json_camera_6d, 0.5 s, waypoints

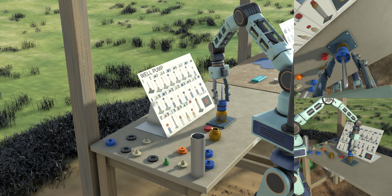R 405 6 1990, 14 97 18, 85 -21 48, 66. Base. Camera 1656, -4 -94 -35
{"arm": {"position": [0.405, 0.006, 1.990], "rotation": [-0.501, -0.086, 0.861, 0.854, -0.209, 0.476], "gripper": 0.066}, "base": [0.000, 0.000, 0.000]}

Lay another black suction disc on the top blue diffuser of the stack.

{"arm": {"position": [0.404, 0.003, 1.944], "rotation": [-0.502, -0.087, 0.861, 0.854, -0.209, 0.477], "gripper": 0.066}, "base": [0.000, -0.001, 0.000]}
